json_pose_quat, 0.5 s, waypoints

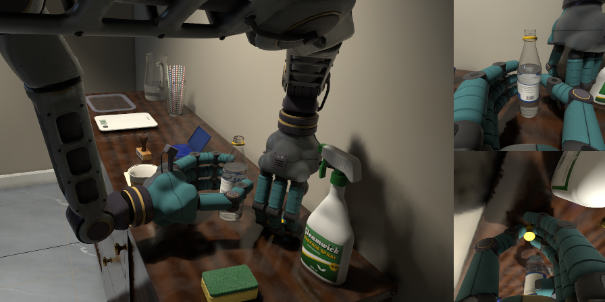R 873 -376 28, 0 0 -100, -98 21 0, 14, tips 0 -23 231, 37 -1 230, 0 20 234, -37 13 234. L 882 -240 104, 83 -56 0, -56 -83 0, 50, tips 0 40 231, 37 -36 233, 0 -38 234, -37 -38 234. Camera 42 -506 548, 87 30 -39, 35 -94 6
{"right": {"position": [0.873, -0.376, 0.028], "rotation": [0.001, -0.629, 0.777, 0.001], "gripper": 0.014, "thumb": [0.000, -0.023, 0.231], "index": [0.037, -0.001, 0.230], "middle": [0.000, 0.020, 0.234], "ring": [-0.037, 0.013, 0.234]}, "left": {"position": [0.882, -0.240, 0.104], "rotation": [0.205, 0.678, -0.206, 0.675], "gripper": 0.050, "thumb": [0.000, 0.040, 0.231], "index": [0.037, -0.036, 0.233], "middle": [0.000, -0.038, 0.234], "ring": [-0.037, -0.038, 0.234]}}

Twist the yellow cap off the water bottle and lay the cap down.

{"right": {"position": [0.874, -0.376, 0.026], "gripper": 0.018, "thumb": [0.000, -0.025, 0.231], "index": [0.037, 0.000, 0.229], "middle": [0.000, 0.022, 0.234], "ring": [-0.037, 0.015, 0.234]}, "left": {"gripper": 0.054, "thumb": [0.000, 0.042, 0.231], "index": [0.037, -0.038, 0.233], "middle": [0.000, -0.041, 0.234], "ring": [-0.037, -0.041, 0.234]}}
